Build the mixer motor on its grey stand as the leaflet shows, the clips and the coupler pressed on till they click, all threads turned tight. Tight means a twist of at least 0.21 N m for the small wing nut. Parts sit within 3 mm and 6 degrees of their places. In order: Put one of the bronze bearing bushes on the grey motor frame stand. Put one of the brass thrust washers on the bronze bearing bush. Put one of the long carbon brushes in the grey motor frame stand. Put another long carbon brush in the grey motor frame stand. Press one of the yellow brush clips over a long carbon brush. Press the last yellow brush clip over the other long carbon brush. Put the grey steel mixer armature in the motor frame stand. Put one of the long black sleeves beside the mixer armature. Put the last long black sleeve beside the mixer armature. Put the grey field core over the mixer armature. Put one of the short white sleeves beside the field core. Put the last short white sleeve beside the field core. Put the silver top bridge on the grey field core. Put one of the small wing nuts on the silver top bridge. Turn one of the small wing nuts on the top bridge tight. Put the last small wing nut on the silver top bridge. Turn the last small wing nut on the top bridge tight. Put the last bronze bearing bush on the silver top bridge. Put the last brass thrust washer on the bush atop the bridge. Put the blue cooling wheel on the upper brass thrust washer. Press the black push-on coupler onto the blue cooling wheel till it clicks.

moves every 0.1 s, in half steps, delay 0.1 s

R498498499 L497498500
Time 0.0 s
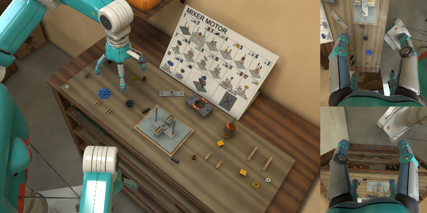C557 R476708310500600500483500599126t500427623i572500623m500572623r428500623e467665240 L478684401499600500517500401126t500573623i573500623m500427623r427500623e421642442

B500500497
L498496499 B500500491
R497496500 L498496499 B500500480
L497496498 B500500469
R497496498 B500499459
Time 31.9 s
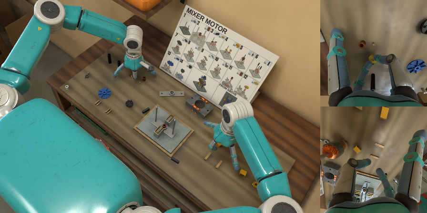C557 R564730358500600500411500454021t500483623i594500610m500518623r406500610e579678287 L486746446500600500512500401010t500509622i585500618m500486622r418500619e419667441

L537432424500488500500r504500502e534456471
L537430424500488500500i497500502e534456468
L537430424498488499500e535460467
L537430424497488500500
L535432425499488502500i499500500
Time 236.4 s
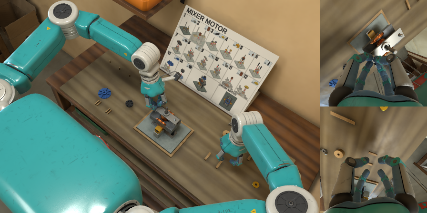C557 R570730349500600500411500454032t500478624i522500623m500523623r477500623e573649282 L508722394520597484575474439004t500507619i510500622m500490622r488500623e433666435

L497500500524612481500i479500487r521500487
L497500500524610481500
L497502500524610481500t500491494i482500489
L497502500524610481500
L497502500524612481500
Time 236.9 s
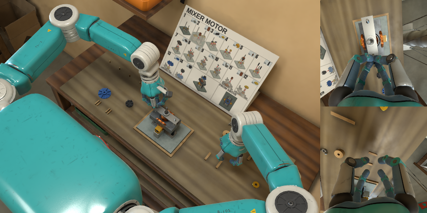C557 R570730349500600500411500454032t500478624i522500623m500523623r477500623e573649282 L508721394521596484481487403004t500508620i508500621m500490623r489500623e433670436

L497502500525612482500
L497504500525610482500
L496504502525610482500e499508502
L496504502519586487500t500491495i483500487r522500486
L497504503509542495500
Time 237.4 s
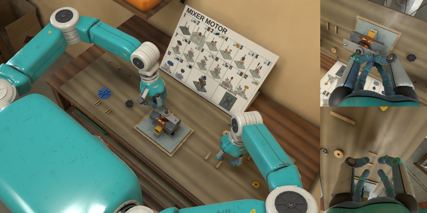C557 R569730349500600500411500454032t500478624i522500623m500523623r477500623e573649282 L508721393521596483407514465002t500508619i508500622m500492622r489500623e434672436

L497506503504512498500
hold
L496506502
hold
L500498500500500500500
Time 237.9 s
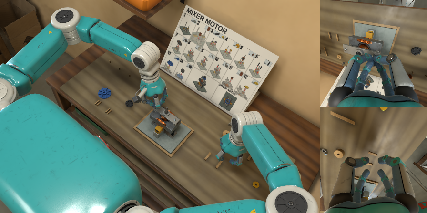C557 R570730349500600500411500454032t500478624i522500623m500523623r477500623e573649282 L509721394520596483404516475002t500508620i508500622m500493622r489500623e434673436

hold
hold
hold
L498498499500500500500
hold
hold
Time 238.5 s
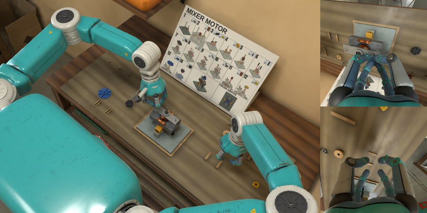C557 R570730349500600500411500454032t500478624i522500623m500523623r477500623e573650282 L509721394519597483404514476002t500509620i508500622m500493622r489500623e434673435

hold
L497502500501498498500t500491495i483500488m500518487r521500486
L496502499501496498500t500496497i489500492m500511492r514500491
L496480499501496498500t500504501i502500498m500498498r501500497
L496456499500490500500t500510503i510500501m500489501r493500500
L494454501491454505500t500511504i511500502m500488502r492500500
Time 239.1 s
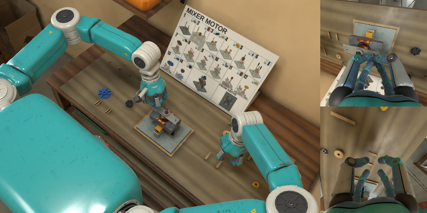C557 R570730349500600500411500454032t500478624i522500623m500523623r477500623e573650282 L509721394519597483405514474004t500509620i509500621m500492621r488500623e434672435

L494476498481412513500t500507503
L500496497476392519500i504500501m500495501r496500501
L503498500476388519500
L500498500476388519500
L497498497476388519500t500500499
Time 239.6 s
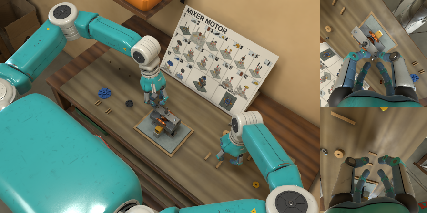C557 R570730349500600500411500454032t500478624i522500623m500523623r477500623e573649282 L509715394520597483448496415025t500519624i519500623m500481623r481500623e433667435

L497498497476386519500e497480497
L498496499476388519500
L498496499476388519500
L498498499476386519500
L500498497476388519500
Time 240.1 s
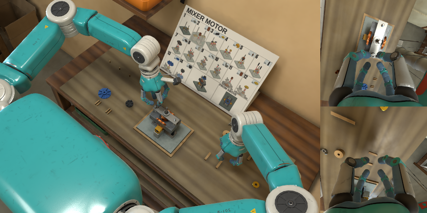C557 R570730349500600500411500454032t500478624i522500623m500523623r477500623e573649282 L508715394520597484549476416025t500519623i518500623m500481623r481500623e433663435

L500498497476388519500
L498496499476388519500e497476495
L498496499476386519500
L498498499476386519500
L498498499476388519500
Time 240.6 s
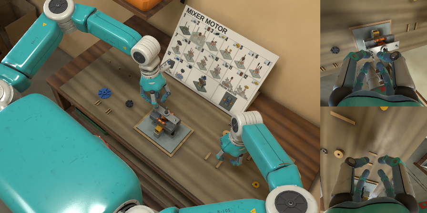C557 R569730349500600500411500454032t500478624i522500623m500523623r477500623e573650282 L508715394520597484598481506025t500519623i518500623m500481623r481500623e433658433

L498496499476388519500
L498496499476388519500
L498498499476386519500
L498498499476388519500e500470487
L500496497476388519500
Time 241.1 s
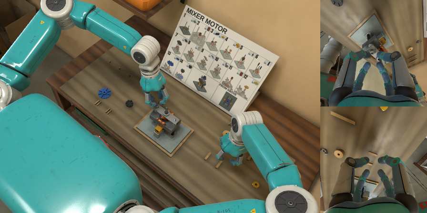C557 R570730349500600500411500454032t500478624i522500623m500523623r477500623e573650282 L508715394520597483544506590025t500519623i518500623m500481623r481500623e432652431

L500498497478394518500
L498510499485434511500
L498522499496476505500
L498530499
L498530499500500500500
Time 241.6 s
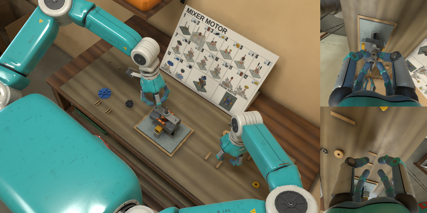C557 R569730349500600500411500454032t500478624i522500623m500523623r477500623e573649282 L508717394520597484473522594025t500519623i518500623m500481623r481500623e433648429

L498518499
hold
hold
L500498497509546492500t500497500i497500500m500504500r504500500
L498498499520594485500t500496500i496500500m500505500r505500500
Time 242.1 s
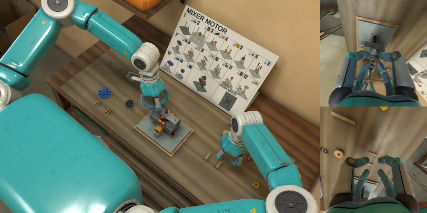C557 R570730349500600500411500454032t500478624i522500623m500523623r477500623e573649282 L508722394520597483473522594025t500519623i518500623m500481623r481500623e434650429

L500498500524612481500t500496500i496500500r505500500
L500498500524612481500t500496500i495500500m500500499r505500500
L497498500524612481500t500501500i496500500m500500499r505500500
L497498500524612481500t500501500i495500500r505500500
L498498499525612479500i495500500r501500499
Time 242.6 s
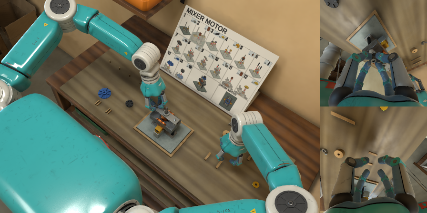C557 R570730349500600500411500454032t500478624i522500623m500523623r477500623e573649282 L508722394519597483564500577020t500515623i513500623m500482623r487500624e434657432

L498498499525612479500i497500500e499512504
L498498499524612481500t500494497i492500495m500509496r511500494
L498498499524612481500t500488494i485500490m500517491r520500489
L498496499524612481500t500488494
L498496499524614481500
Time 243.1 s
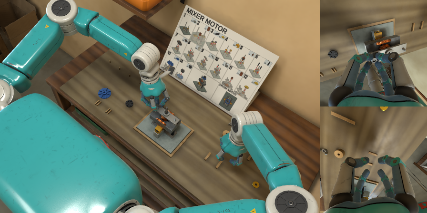C557 R570730349500600500411500454032t500478624i522500623m500523623r477500623e573649282 L508722394520597484596477482016t500514622i510500622m500484622r487500623e433661434

L497496500524612481500t500491495i482500489m500512494r519500489
L497496500524612481500t500489494i479500486m500511494r521500487
L497496500524612481500t500490495i481500488m500508496r519500489
L497496500524612481500t500489494i479501486m500510495r520501488
L497496500524612481500t500488493i477501484m501512494r522501486e497510503
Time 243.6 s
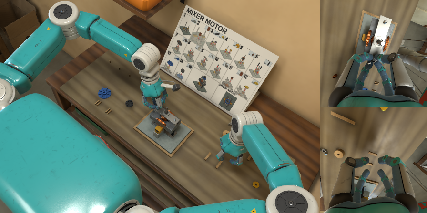C557 R570730349500600500411500454032t500478624i522500623m500523623r477500623e573649282 L508722394520597483527478406010t500512621i511500623m500489620r489500622e434667435

L497496500525612479500i476501483r522501486
L497496500525612479500i476501483m501512493r522501486
L497500500524614481500i483501489m501513492r522501486
L497500500524612481500i483501489m501514491r522501486
L496500502522604482500i483501489m501514491r522501486
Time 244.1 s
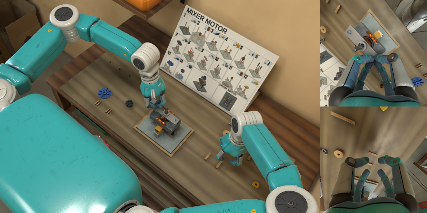C557 R570730349500600500411500454032t500478624i522500623m500523623r477500623e573650282 L508722393520597483430502429009t500511621i507500621m500488622r489500622e434670435

L499500502515568489500i483501489m501515490r522501486
L499500502507526495500i482502488m501513492r523502486
Li482502488m501513492r523502486
Li482502488r523502486
L498498499500500500500i482502488r522502485
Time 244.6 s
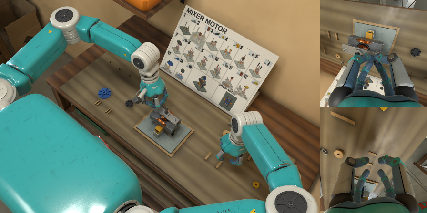C557 R569730349500600500411500454032t500478624i522500623m500523623r477500623e573650282 L508722394520596483405515473008t500511621i508500621m500489621r490500623e434672436

Li482502488r522502485
Li482502488r523502485
Li482502488r523502485
Lt500492495i484502490m501511494r520502488
L498500499500498500500t500496498i493501496m500505497r509501495
L500500500500496500500t500501500i501500500m500499500r499500500
L497480500500496500500t500502500i502500500m500498500r498500500
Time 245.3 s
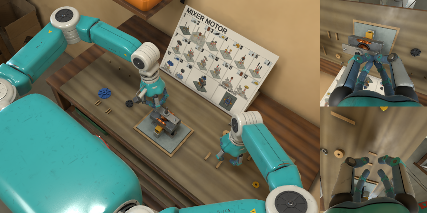C557 R570730349500600500411500454032t500478624i522500623m500523623r477500623e573650282 L508721394520596483405515473008t500511621i508500621m500489621r489500623e434672436

L497456500502494501500t500503500i504500500m500497500r497500500
L500456500492462506500t500502500m500497500
L500478497483420514500t500502500i506500501r495500500
L500494497478394518500t500502501i506500501m500497501r495500500
L498498499476388519500t500503502i506500502m500496502
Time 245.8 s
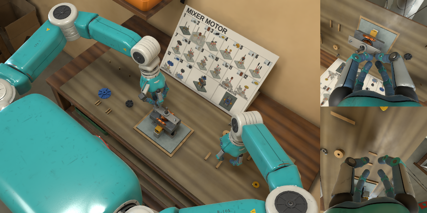C557 R569730349500600500411500454032t500478624i522500623m500523623r477500623e573650282 L508715394520597483417508444015t500514621i512500621m500486621r486500623e434667435

L498498499476388519500t500503502i504500501
L498496499476388519500i503500501e497480497
L498496499476388519500m500498501
L498498499476388519500t500501500
L498498499476386519500
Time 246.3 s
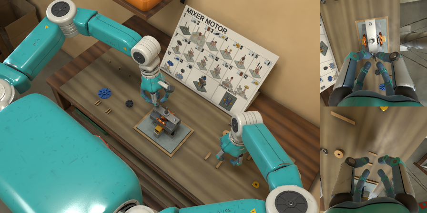C557 R570730349500600500411500454032t500478624i522500623m500523623r477500623e573649282 L508715394520597483507482402022t500518623i518500623m500482623r482500623e433663434

L498498499476386519500
L498498499476388519500
L500496497476388519500e498476493
L498496499476388519500
L498496499478388518500
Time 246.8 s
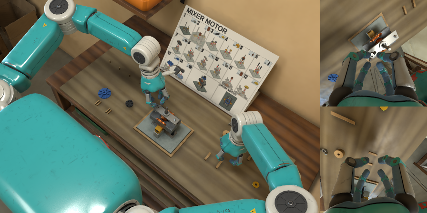C557 R569730349500600500411500454032t500478624i522500623m500523623r477500623e573650282 L508715394520597483590475463023t500518623i518500623m500482623r482500623e433659433

L498498499476388519500
L498498499476388519500
L500496497476386519500
L500496497476388519500
L498498499476388519500e500470487
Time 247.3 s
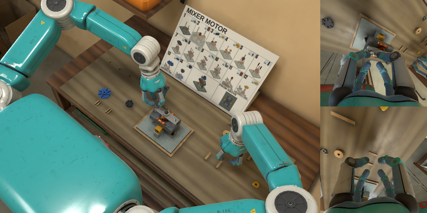C557 R570730349500600500411500454032t500478624i522500623m500523623r477500623e573650282 L508715394520597484578495563023t500518623i518500623m500482623r482500623e432653431

L498498499476388519500
L498496499476386519500
L498498499476390519500
L498508499484426513500
L498520499493470505500
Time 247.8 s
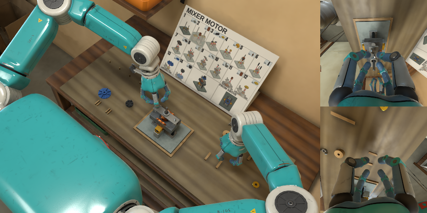C557 R570730349500600500411500454032t500478624i522500623m500523623r477500623e573650282 L508715394520597483484520597023t500518623i518500623m500482623r482500623e432645428

L498528499499494502500
L498530499
L500520497
hold
hold
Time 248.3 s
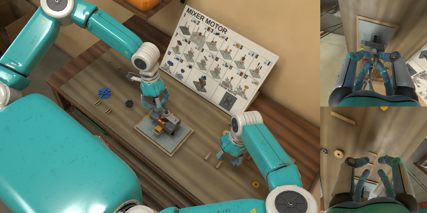C557 R570730349500600500411500454032t500478624i522500623m500523623r477500623e573650282 L508722394520597483471522593023t500518623i518500623m500482623r482500623e434647428

L498498499
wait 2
L498496499509546492500t500495500i495500500m500505500r505500500
L498496499520592485500
L497498500524610481500i495500500m500505500r505500500
L498498499524612481500t500501500i500500499m500505500r506500500
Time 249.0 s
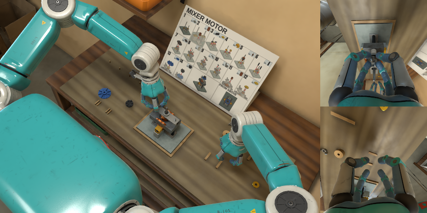C557 R569730349500600500411500454032t500478624i522500623m500523623r477500623e573650282 L508722394519597484504516599018t500516623i517500624m500484623r483500624e434650429

L500498497524612481500m500505500r507500499
L500498497524612481500m500501500r508500499
L498498499524612481500r509500498e499518507
L497498500524614481500m500500499r509500498
L497498500525614479500r510500498
